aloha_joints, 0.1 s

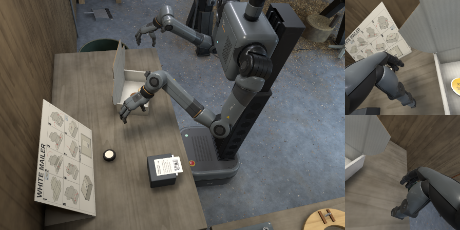R joints -10 13 1 133 4 -87 18, 455 -329 146, 0 1 -100, 97 -25 0, 68, tips 17 4 123, 27 89 125, 6 89 124, -16 89 121. L joints 14 21 -30 113 -5 -91 55, 549 164 125, 0 -1 -100, -94 -34 0, 90, tips 17 7 124, 28 -100 125, 6 -100 125, -17 -100 122. Torso joints 709. Base. Camera 560 927 1105, -16 -59 -79, -99 13 10
[0.236, 0.369, -0.529, 1.970, -0.083, -1.594, 0.968, 0.94, 0.017, 0.007, 0.124, 0.028, -0.100, 0.125, 0.006, -0.100, 0.125, -0.017, -0.100, 0.122, -0.167, 0.232, 0.015, 2.316, 0.062, -1.526, 0.317, 0.71, 0.017, 0.004, 0.123, 0.027, 0.089, 0.125, 0.006, 0.089, 0.124, -0.016, 0.089, 0.121, 0.709, 0.000, 0.000, 0.000]

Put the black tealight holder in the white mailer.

[0.282, 0.375, -0.455, 1.854, -0.083, -1.588, 1.014, 0.94, 0.017, 0.007, 0.124, 0.028, -0.099, 0.125, 0.006, -0.100, 0.125, -0.017, -0.100, 0.122, -0.166, 0.233, 0.017, 2.314, 0.064, -1.525, 0.316, 0.71, 0.017, 0.005, 0.123, 0.027, 0.088, 0.125, 0.006, 0.088, 0.124, -0.016, 0.089, 0.121, 0.709, 0.000, 0.000, 0.000]
